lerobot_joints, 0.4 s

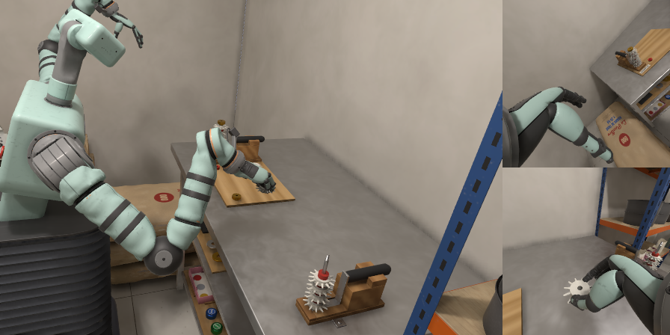R joints 53 36 4 122 67 -137 137, 608 -282 138, 54 37 -76, 57 -82 0, 17, tips 14 19 104, 12 60 106, 6 37 54. L joints -61 95 133 100 158 -133 67, 330 454 374, 0 0 -100, -100 0 0, 81, tips 13 10 103, 18 -89 104, 3 -89 105. Torso joints 117. Base. Camera 175 -1086 619, 39 82 -43, 92 -38 11
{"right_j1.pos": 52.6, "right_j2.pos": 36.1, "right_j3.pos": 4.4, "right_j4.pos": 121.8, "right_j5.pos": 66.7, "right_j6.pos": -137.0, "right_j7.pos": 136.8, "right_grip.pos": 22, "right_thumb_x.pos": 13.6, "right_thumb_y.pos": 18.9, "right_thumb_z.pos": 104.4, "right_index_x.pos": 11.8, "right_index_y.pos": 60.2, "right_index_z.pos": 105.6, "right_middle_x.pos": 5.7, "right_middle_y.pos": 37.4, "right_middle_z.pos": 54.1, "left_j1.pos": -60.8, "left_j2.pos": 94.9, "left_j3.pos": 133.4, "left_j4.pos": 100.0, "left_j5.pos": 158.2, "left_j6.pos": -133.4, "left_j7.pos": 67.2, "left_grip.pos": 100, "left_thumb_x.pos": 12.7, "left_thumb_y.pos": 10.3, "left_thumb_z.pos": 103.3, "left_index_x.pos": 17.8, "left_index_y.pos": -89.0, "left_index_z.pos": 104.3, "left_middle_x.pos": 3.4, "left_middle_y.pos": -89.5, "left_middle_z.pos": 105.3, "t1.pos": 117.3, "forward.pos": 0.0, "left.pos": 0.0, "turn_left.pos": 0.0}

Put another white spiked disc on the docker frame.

{"right_j1.pos": 49.0, "right_j2.pos": 42.9, "right_j3.pos": 16.5, "right_j4.pos": 119.3, "right_j5.pos": 71.3, "right_j6.pos": -137.1, "right_j7.pos": 132.5, "right_grip.pos": 3, "right_thumb_x.pos": 13.6, "right_thumb_y.pos": 25.4, "right_thumb_z.pos": 103.4, "right_index_x.pos": 13.8, "right_index_y.pos": 52.7, "right_index_z.pos": 104.1, "right_middle_x.pos": 5.7, "right_middle_y.pos": 37.5, "right_middle_z.pos": 54.5, "left_j1.pos": -60.9, "left_j2.pos": 95.0, "left_j3.pos": 133.5, "left_j4.pos": 99.9, "left_j5.pos": 158.2, "left_j6.pos": -133.5, "left_j7.pos": 67.2, "left_grip.pos": 100, "left_thumb_x.pos": 12.7, "left_thumb_y.pos": 10.3, "left_thumb_z.pos": 103.3, "left_index_x.pos": 17.8, "left_index_y.pos": -89.0, "left_index_z.pos": 104.3, "left_middle_x.pos": 3.4, "left_middle_y.pos": -89.5, "left_middle_z.pos": 105.3, "t1.pos": 117.0, "forward.pos": 0.0, "left.pos": 0.1, "turn_left.pos": 0.0}
